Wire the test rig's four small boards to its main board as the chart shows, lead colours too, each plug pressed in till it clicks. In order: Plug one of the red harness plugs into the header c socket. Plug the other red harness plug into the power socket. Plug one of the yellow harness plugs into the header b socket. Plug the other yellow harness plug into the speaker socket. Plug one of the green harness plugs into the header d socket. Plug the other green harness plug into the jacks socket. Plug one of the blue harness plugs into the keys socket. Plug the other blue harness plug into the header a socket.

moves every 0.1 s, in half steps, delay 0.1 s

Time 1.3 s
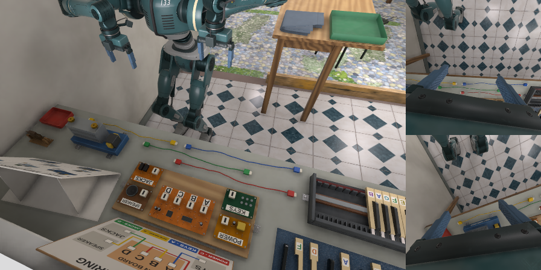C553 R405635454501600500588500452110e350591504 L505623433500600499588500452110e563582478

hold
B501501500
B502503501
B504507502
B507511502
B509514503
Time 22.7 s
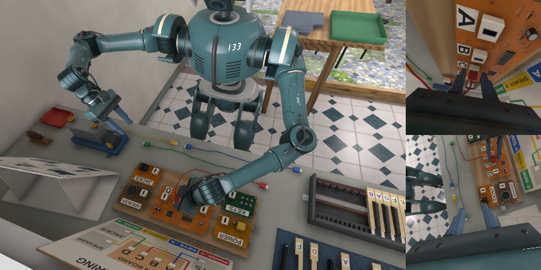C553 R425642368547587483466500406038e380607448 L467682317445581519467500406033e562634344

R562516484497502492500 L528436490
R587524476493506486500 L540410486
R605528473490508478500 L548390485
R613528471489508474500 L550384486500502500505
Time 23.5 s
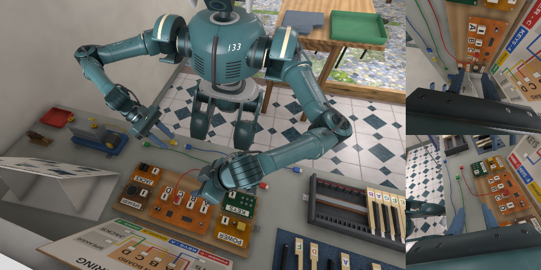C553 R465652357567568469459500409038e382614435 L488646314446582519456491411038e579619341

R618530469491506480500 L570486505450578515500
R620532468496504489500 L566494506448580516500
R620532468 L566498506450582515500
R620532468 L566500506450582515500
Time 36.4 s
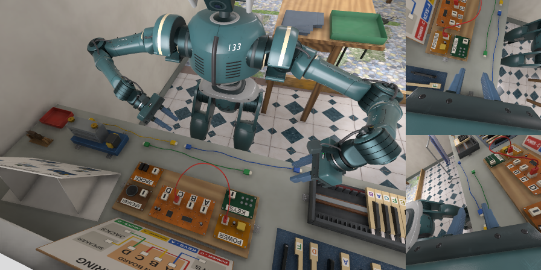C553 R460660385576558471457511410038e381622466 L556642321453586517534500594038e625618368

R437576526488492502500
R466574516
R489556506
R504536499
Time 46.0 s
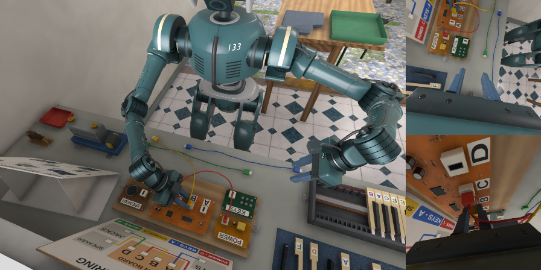C553 R477684316555581481533499594020e424648397 L556642321453586517534500594038e625618368

hold
L498500501
R492486503 L487504507
R485466505 L472508516501502502500
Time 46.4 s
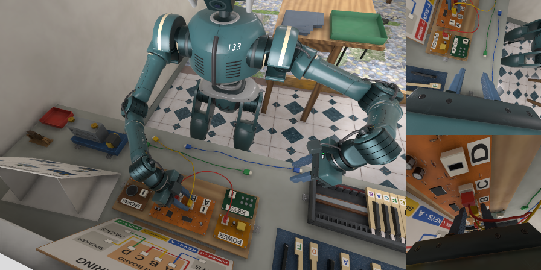C553 R477684316555581481533499594033e424648397 L556642321453586517534499594038e625618368

R472434510 L446514532504508505500
R463408515 L420520545508514510500
R455390518 L405526555512520517500
R454382520500500500505 L400528559516524520500
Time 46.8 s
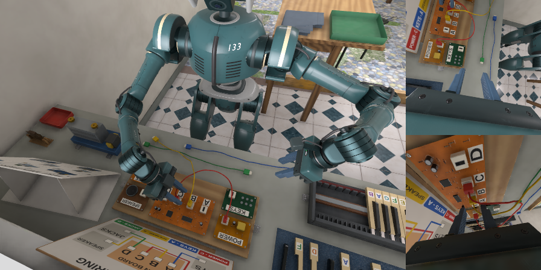C553 R471671318555581481534500594033e418643398 L545644327451584522539498592038e622621366

R449390531492488503500 L398526559514526523500
R443410543482470509500 L396524560515526524500
R446440545469448513500 L396526560516524526500
R455466539455430518500 L397528558514522527500
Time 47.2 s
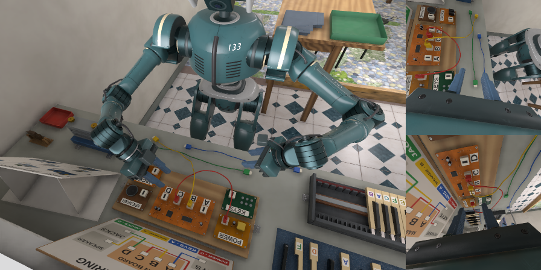C553 R460648324554582481524507597038e409634400 L523650340445572541556496583038e613630359

R459484534450420520500 L397528558512518523500
R461490535450418520500 L394526561509514518500e431544480
R461496535450418520500 L392526561503508509500e429536480
R464498536448418521500 L392528561501502504500e426532482
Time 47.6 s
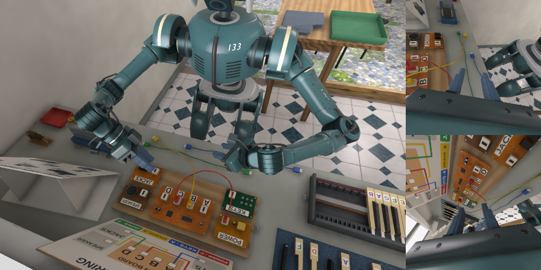C553 R451643332553583482469539586038e402632406 L500656353441559555568499574038e599641355

R463498534448418521500 L392528561
R463500534450416522500 L392528561
R461500535452416521500 L392530560
R461500535452416519500e482506532 L394532559
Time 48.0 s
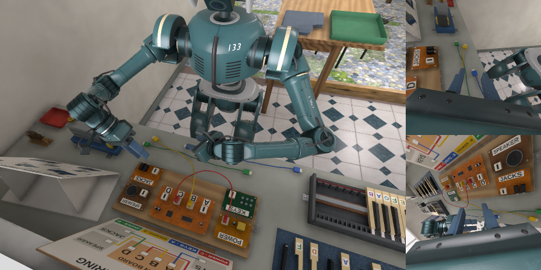C553 R443642340551584482423554533038e396632413 L477662366441557557569499572038e581648352

R461498535452416519500e482508534 L394536559
R464500536452416521500 L395538556
R464500536452416521500 L407540550
R464500536452416519500 L425542539
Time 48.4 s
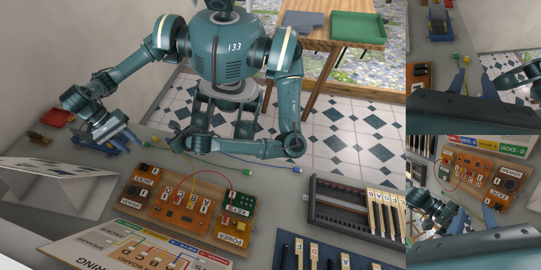C553 R435642347549585483416541463038e392633420 L454670379441557557569499572038e561653353

R456498539454416519500e472484548 L447538525
R450498545456418520500e471480555 L469532513
R435498561469440513500 L483522506
R419500577484468508500 L491516503
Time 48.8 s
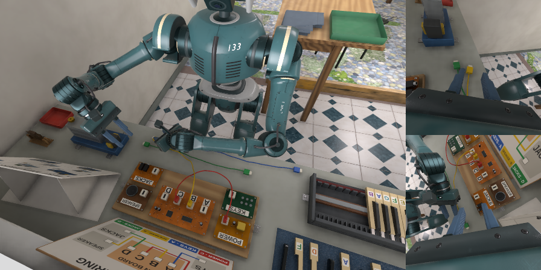C553 R426642356547586483452508413038e387631430 L442678386441557557569500573038e549655357

R420498575492488503500 L494510502
R438498560498496501500 L496506501
R459500540
R475500524
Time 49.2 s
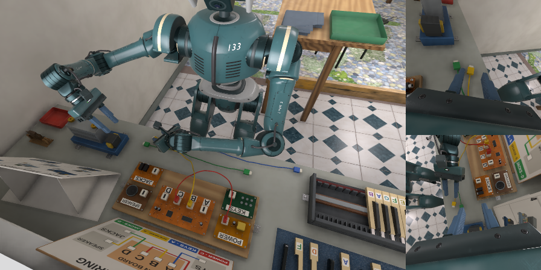C553 R410642371547586482466499406038e382627448 L440680387441557556569500573038e548656358

R487500511
hold
hold
hold
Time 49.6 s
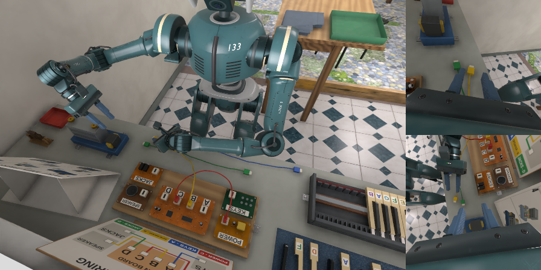C553 R407642374547587483466500406038e381626452 L440680387440557556569500573038e548656358

hold
L489512506500500500492
L477526514
L472538523500498500500
L472544523
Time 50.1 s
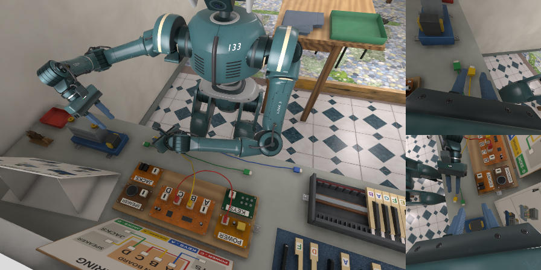C553 R407642374547587483466500406038e381626452 L438683388440557556569500573030e546657359

L480536516
L490524508498498501479
L497512503
L498504501500500500500
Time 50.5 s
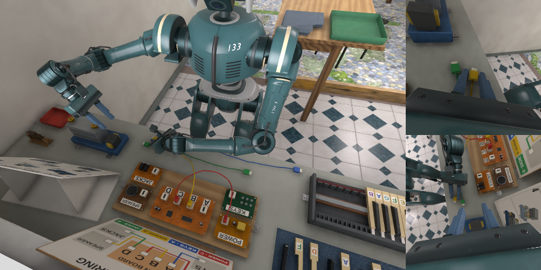C553 R407642374547587483466500406038e381626452 L434690391440558555568500574022e542660363

hold
L500500500
L500486500
L500464500
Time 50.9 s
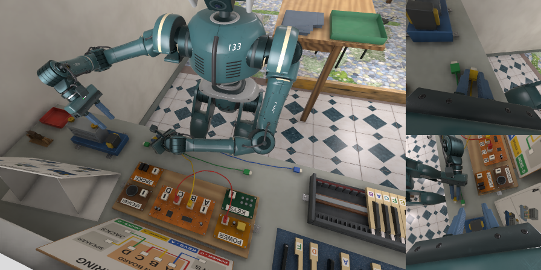C553 R407642374547587483466500406038e381626452 L434690391440557555568500574019e542660363

L499428498
L501402496
L502388482
L502388463
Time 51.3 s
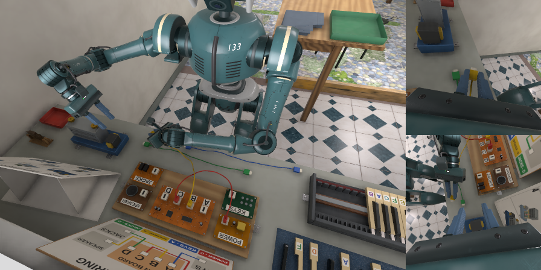C553 R407642374547587483466500406038e381626452 L434677391440558555567500574019e542655358

L501406432503498497500
L501432408507492491500
L502460410523472475500
L502478423536452458500
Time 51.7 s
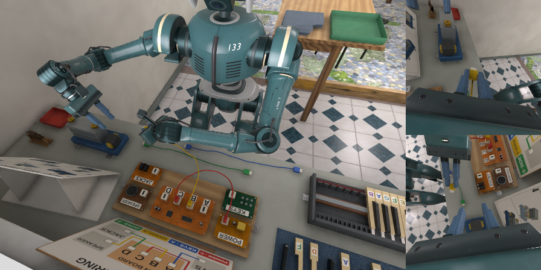C553 R407642374547587483466500406038e381626452 L434657378440558555566496575019e540643352

L501490438543442449500
L501492449545438446500
L501494455545436448500
L501494455546434450500
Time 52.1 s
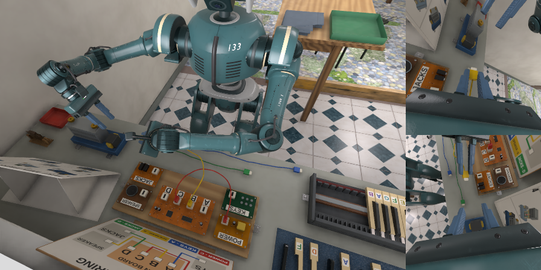C553 R407642374547587483466500406038e381626452 L434653364440563550524455586019e540636349

L501494455547432452500
L501492455545430452500
L500492453545430454500
L500494453544428457500
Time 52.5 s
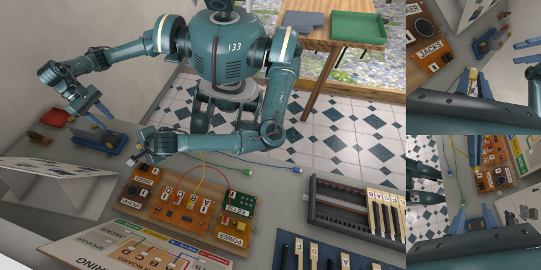C553 R407642374547587483466500406038e381626452 L435651354441568542464431562019e540630346

L501496455545428459500e493482498
L501498455545426459500
L501502455545424461500
L501504455544424463500
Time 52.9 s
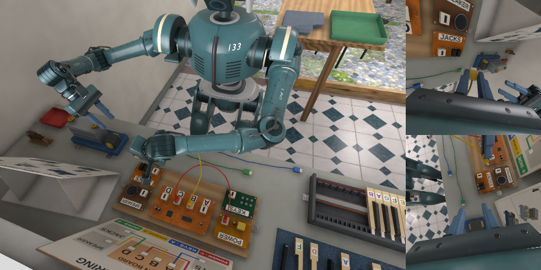C553 R407642374547587483466500406038e381626452 L435651344442574535423436507019e538625346

L499512456543424466500
L499516460542426468500
L498522465539426471500
L499532468537428474500
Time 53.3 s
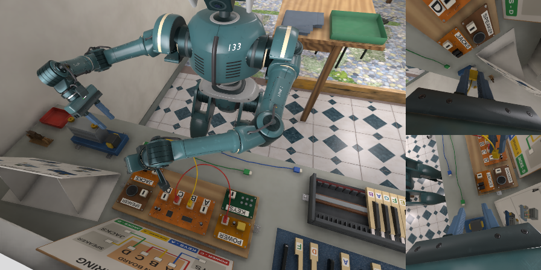C553 R407642374547587483466500406038e381626452 L435653335444578527424464446019e536621346

L499548468536428477500
L498564469534434477500
L498570475523458486500
L498568482509482495500
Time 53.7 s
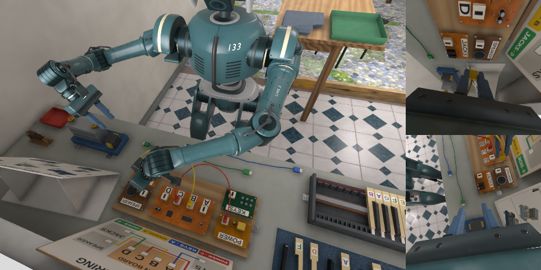C553 R407642374547587483466500406038e381626452 L435662328445581520459495409019e533622347

L500552487
L501536496
L499520498
L500514500
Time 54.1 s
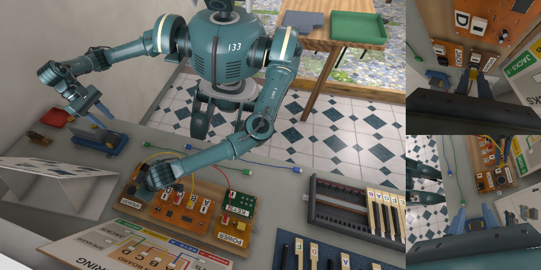C553 R407642374547587483466500406038e381626452 L434674325446582519466500406019e531627349

L500508500
hold
L500502500
hold
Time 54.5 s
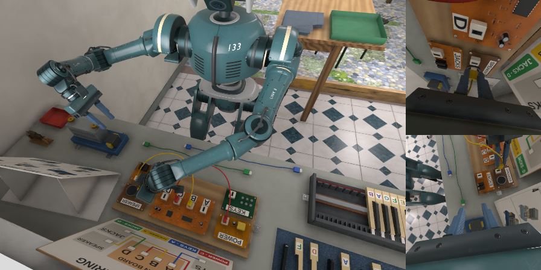C553 R407642374547587483466500406038e381626452 L434676325446582519466499406019e531628350

L500500500
hold
hold
L500506500500498500500
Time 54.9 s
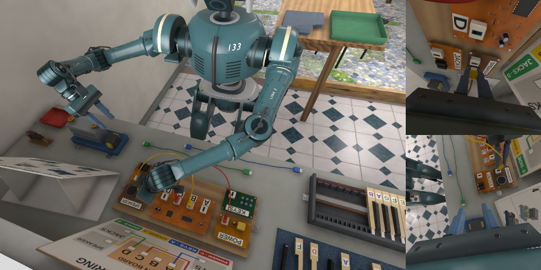C553 R407642374547587483466500406038e381626452 L434676325446582519466499406019e531628350

L503514501
L503516501500498500500
L500514500
L500514500
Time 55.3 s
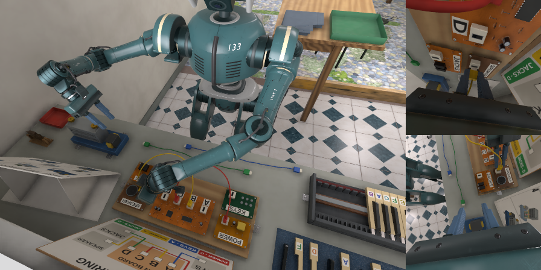C553 R407642374547587483466500406038e381626452 L435678325445582518467499405019e531629350

L500516500
L500520500
L498526501
L498530501
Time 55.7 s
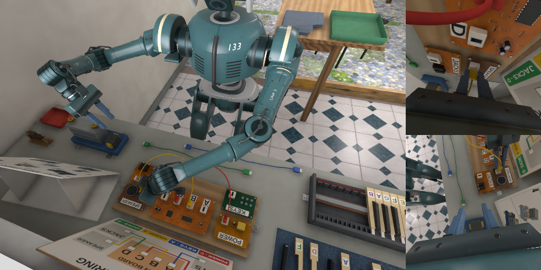C553 R407641374547587483466500406038e381626452 L435680325445581518467499405019e531630350

L498534501
L498530501
L498528501
L500518500
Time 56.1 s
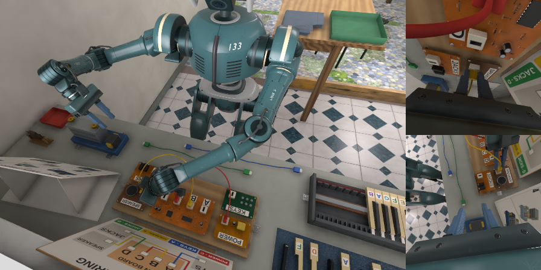C553 R407641375547587483466500406038e381626452 L435681325444581518467499406019e531631351

L500508500
L500506500
hold
hold
hold
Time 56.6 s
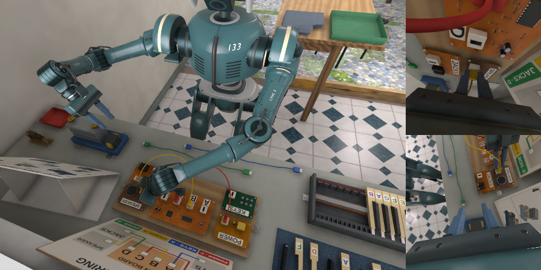C553 R407642374547587483466500406038e381626452 L435681325445581518467499405019e531631350

L500500500500500500500
hold
hold
hold
R485500505 L500500500500500500514
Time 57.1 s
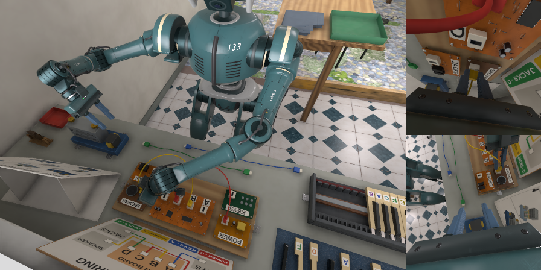C553 R407642374547587483466500406038e381626452 L435681325445581518467499406019e531631350

R471502508500498500500 L502498499
R469502509 L508484497501500497500
R475502507 L515464495
R487500505 L525432491500500500500
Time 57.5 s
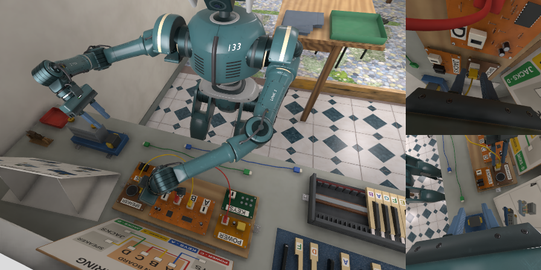C553 R402642376547586483467500406038e381625453 L436679325445582518467500405033e532630350

L529406492
L522388496
L511386507498504501505
L505400532491516505500
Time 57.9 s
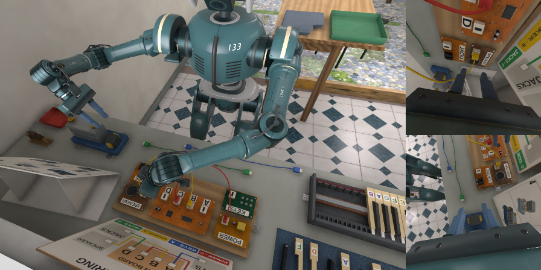C553 R401642376547587483467500406038e381625454 L441658324445581518467499405033e539622345

L505426557481532511500
R500500500 L507456568467552520500
L506480570456566526500
L507496568452572527500
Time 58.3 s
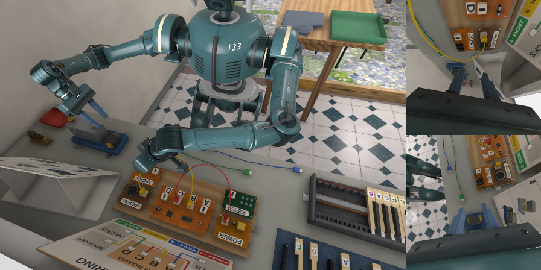C553 R401642376547587483467500406038e381625454 L442645336442579519443477421038e545616342

L506502566451572528500
L505504562449570529500
L506506564447570529500
L506506564445570530500
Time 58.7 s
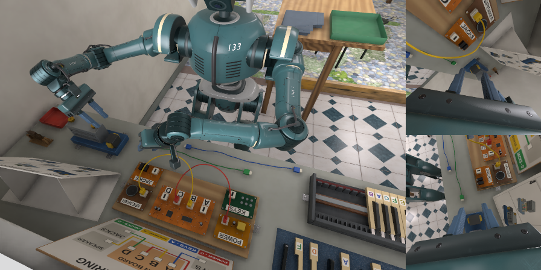C553 R401642376547587483467500406038e381625454 L443645350437574522423442474038e551620341

L506506564443568531500
L505506562443566531500
L505508562441566531500
L505512562442564533500
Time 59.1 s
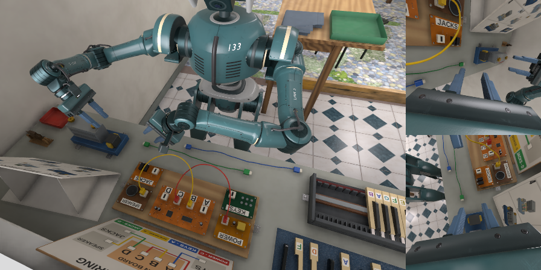C553 R401642376547587483467500406038e381625454 L444646363432569523441429538038e554624342

L504518560440562534500
L501526557439562532500
L500532553437560533500
L496544548435558533500
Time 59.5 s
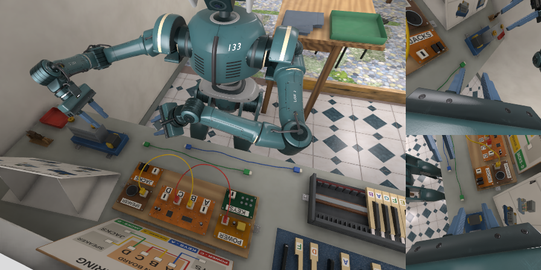C553 R401642376547587483467500406038e381625454 L445651376427564526486449585038e556628342

L492556539437556533500
L485576531445548530500
L479594520457538524500e490536514
L472592510475522513500e478534516
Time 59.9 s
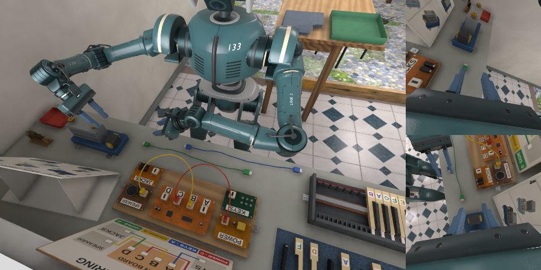C553 R401642376547587483467500406038e381625454 L443665384423558527528492596038e556635344

L466574499e470530517
L466548495e471520513
L471526491
L480512490
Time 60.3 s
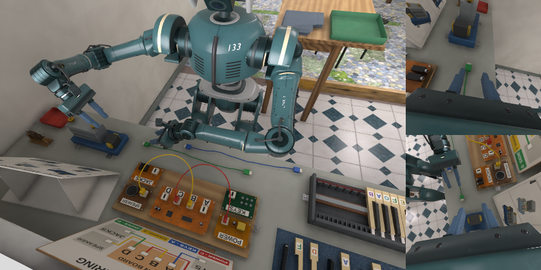C553 R401642376547587483467500406038e381625454 L436679384423557528534500594038e551641347

L487506492
L492502496
L495500498
L497500499
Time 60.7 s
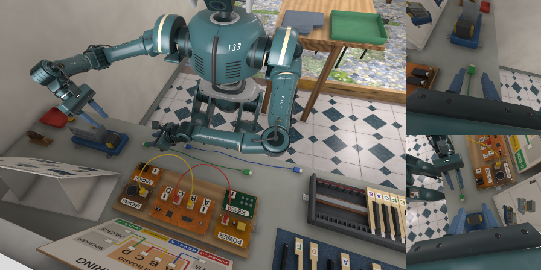C553 R401642376547587483467500406038e381625453 L433680382423557528534500594038e548641348

hold
hold
L486512503500500500492
L473524507
L465536510
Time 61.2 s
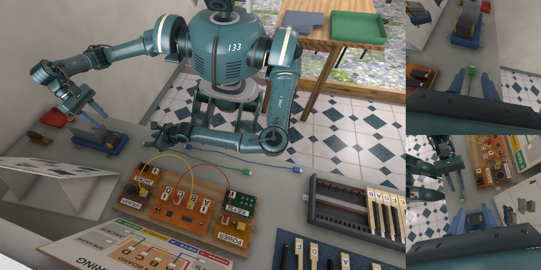C553 R401642376547587483467500406038e381625453 L431682383423557528534500594033e546641349

L465542510500498500500
L475536507
L486524503498500501479
L496512499
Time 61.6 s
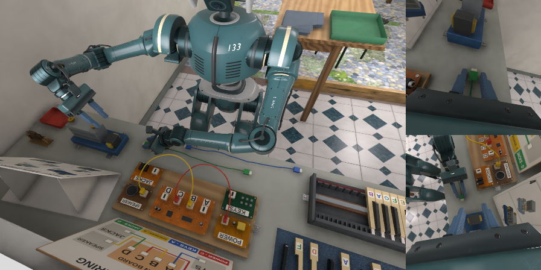C553 R401642376547587483467500406038e381625453 L425689384423558527533500594026e540645353

hold
L500502500500498500500
L500500500
L500484500
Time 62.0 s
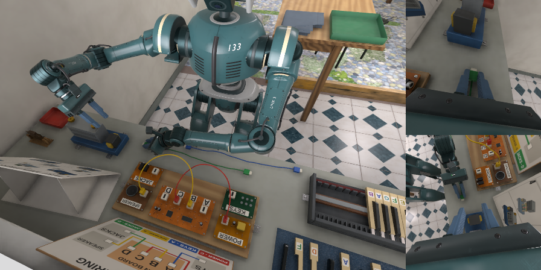C553 R401642376547587483467500406038e381625453 L424690384422557527533500594019e539646354

L500460500
L502424499e501460478
L503398497
L510386481504498499500
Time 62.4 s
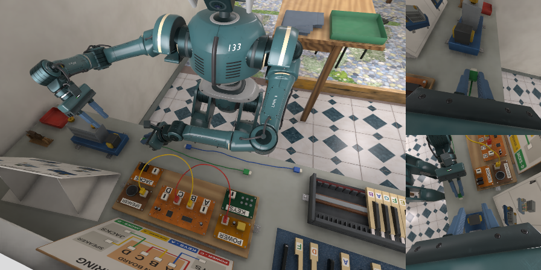C553 R401642376547587483467500406038e381625453 L425679384422557527533500595019e539642351

L519388464511494494500
L529414445530476483500
L534444435550458474500
L534470435563448469500e533480486
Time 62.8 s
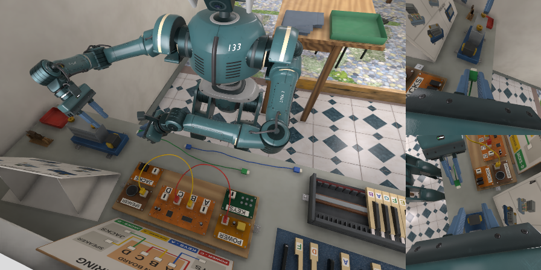C553 R401642376547587483467500406038e381625453 L429658376424560526520483597019e543631345

L532484440566442466500e526486491
L531490443566440464500e521488493
L529490443564438465500e519488493
L529490443562436465500e516480492
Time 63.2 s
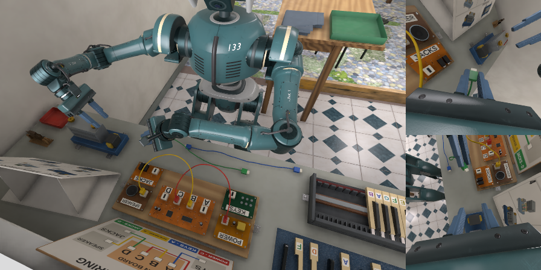C553 R401642376547587483467500406038e381625454 L436654363429565525472440575019e550628343

L531490443562436465500
L531490443563434467500
L529490443561432468500
L529492443558432467500
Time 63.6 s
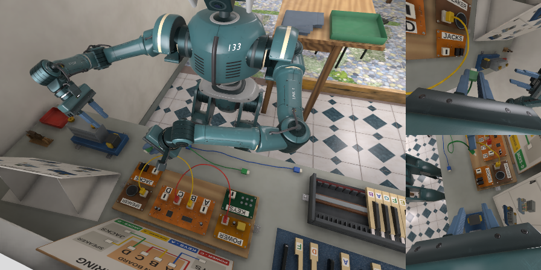C553 R401642376547587483467500406038e381625454 L443652350433571524432429518019e553624342

L529494443556430467500
L529498443554428468500
L529504443554428468500
L525516445553428469500
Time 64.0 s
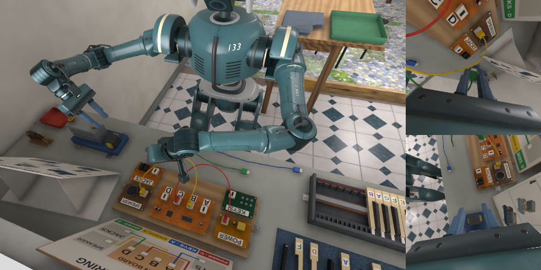C553 R401642376547587483467500406038e381625454 L449651338439576521425453454019e556619341

L521528446549428470500
L516550450546432473500
L514570455538440476500
L508582463524462485500
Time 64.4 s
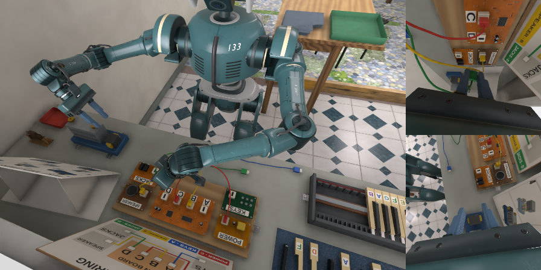C553 R401642376547587483467500406038e381625454 L453659327445581520455491411019e555618340

L505576473509484495500
L504558486502496499500
L502538493
L499522498
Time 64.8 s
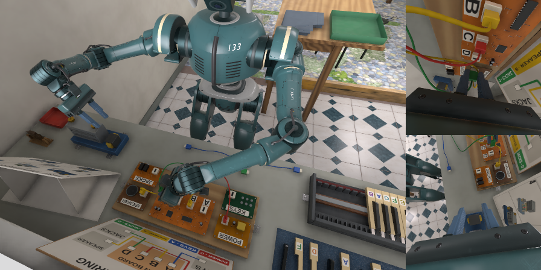C553 R401642376547587483467500406038e381625454 L454673322446582520466500406019e553625342

L500514500
L500508500
L500506500
hold
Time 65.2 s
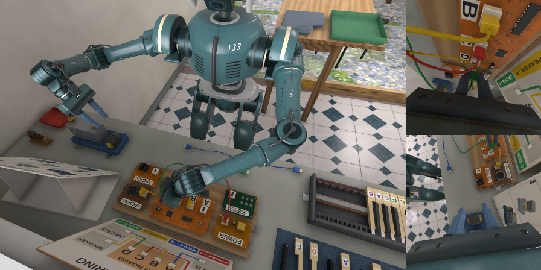C553 R401642376547587483467500406038e381625454 L454676321446582519466500406019e552626342

L500500500
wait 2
L500510500502498499500
L500518500502496499500
L500520500
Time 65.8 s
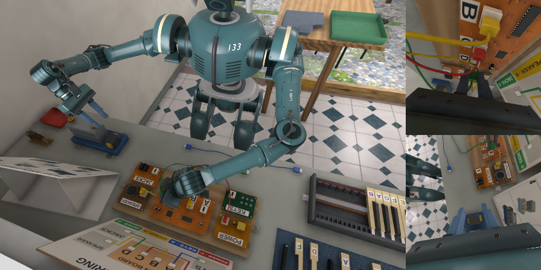C553 R401642376547587483467500406038e381625454 L454677321446582519467501406019e552627342

L500514500
L500514500
L500516500
L498522501
